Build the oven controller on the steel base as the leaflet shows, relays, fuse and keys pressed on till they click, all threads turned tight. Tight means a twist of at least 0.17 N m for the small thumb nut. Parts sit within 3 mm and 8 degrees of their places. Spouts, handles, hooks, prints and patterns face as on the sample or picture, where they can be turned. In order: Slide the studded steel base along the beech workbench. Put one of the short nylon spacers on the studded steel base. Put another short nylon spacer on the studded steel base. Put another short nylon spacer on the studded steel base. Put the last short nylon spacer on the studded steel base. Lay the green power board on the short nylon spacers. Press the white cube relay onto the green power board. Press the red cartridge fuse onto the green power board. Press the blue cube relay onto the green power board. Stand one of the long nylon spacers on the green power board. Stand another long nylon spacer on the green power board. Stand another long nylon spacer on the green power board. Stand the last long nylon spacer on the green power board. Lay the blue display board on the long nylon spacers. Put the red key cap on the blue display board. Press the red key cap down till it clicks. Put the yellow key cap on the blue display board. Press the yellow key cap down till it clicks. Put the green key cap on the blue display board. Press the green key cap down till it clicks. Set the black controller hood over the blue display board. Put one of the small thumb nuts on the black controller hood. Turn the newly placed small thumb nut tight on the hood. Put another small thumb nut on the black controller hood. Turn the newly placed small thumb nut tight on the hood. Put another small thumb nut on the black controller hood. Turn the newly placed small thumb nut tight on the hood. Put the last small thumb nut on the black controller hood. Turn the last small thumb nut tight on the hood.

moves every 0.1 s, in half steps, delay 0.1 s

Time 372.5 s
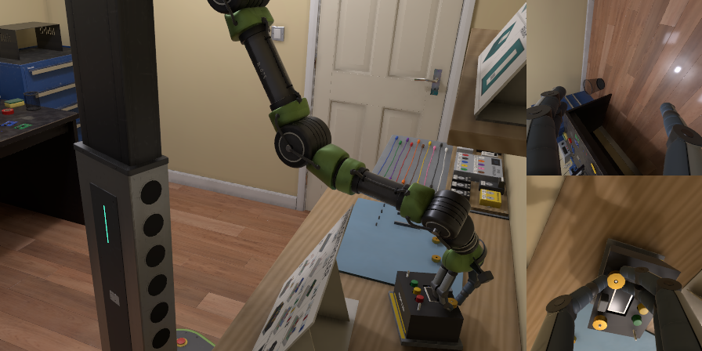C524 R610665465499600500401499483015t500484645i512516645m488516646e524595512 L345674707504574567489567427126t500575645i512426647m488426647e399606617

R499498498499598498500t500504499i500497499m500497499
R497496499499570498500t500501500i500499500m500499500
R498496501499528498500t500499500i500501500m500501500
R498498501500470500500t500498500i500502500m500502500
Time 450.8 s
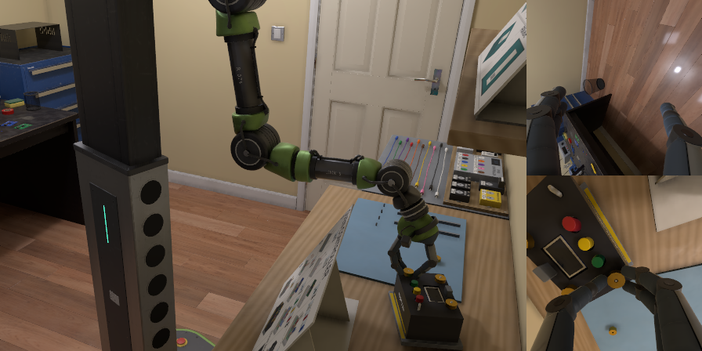C524 R594665492500600500415500553019t500482645i512519646m488518646e499605534 L345674707504574567489567427126t500575645i512426647m488426647e399606617

R497502499500608500500t500509496i500492497m500492497
R497500499500624500500i500493498m500493498
R497500499498630501500t500509497
R497498499498634501500
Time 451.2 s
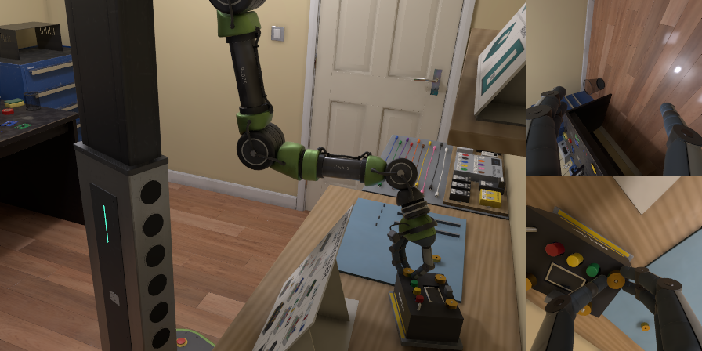C524 R594666492500600501461499592016t500483644i512516646m488517646e506604533 L345674707504574567489567427126t500575645i512426647m488426647e399606617

R497498499498634501500
R497498499498634501500
R498498501501632502500
R498498501501632502500t500508497i500495498
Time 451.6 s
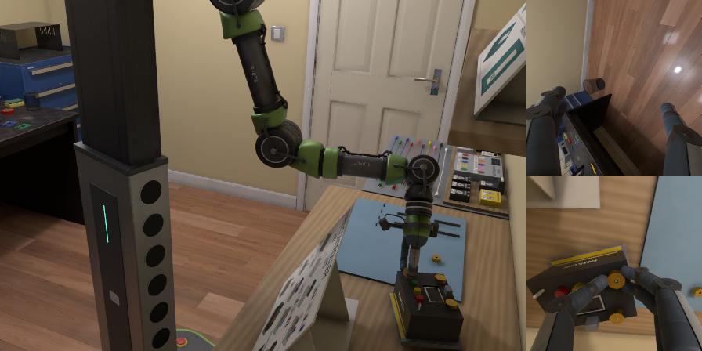C524 R593666492501600500539500592016t500484644i512517646m488517646e518600530 L345674707504574567489567427126t500575645i512426647m488426647e399606617

R498494501501600502500t500504499i500498499m500497499
R500490500t500499500i500501500m500501500
R502488499501488502500t500498500i500502500m500502500
R502490499502430499500t500497500i500503500m500503500
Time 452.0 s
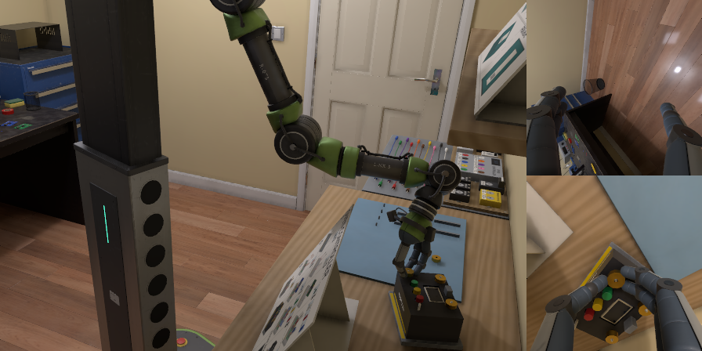C524 R593665492500600499580501560019t500482645i512518646m488517646e525597527 L345674707504574567489567427126t500575645i512426647m488426647e399606617

R499494503502390499500
R496498501500372500500i500501500
R498498501500368500500t500499500i500501500
R497498499500368500500t500498500m500501500
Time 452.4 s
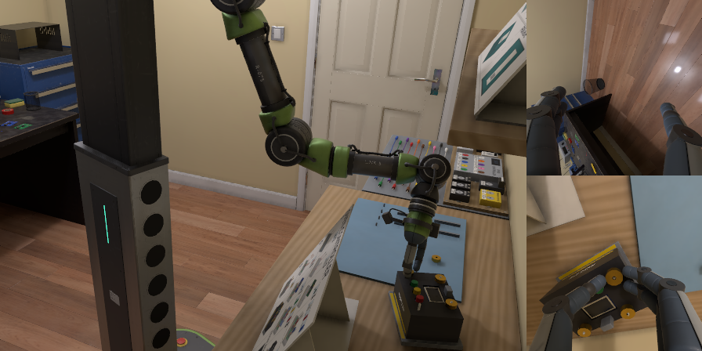C524 R594664492500600500530500595023t500480645i512520646m488520646e514602531 L345674707504574567489567427126t500575645i512426647m488426647e399606617

R499498498500368500500i500502501m500501501
R499500498499368498500m500501501
R499500498499370498500t500499501
R499500498499372498500i500499500m500499500
